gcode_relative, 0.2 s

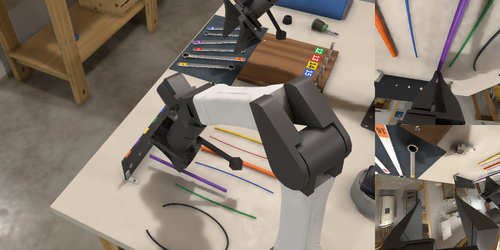R 479 -181 128, 48 63 -61, -81 59 -3, 75. L 395 190 33, 42 5 -90, -12 99 0, 6. Camera 56 643 780, 39 -56 -73, -83 -56 -2

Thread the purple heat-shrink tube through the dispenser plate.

T2 G91 G1 X6.9 Y1.7 Z-0.5 A0.0 B0.0 C0.0 S0.0
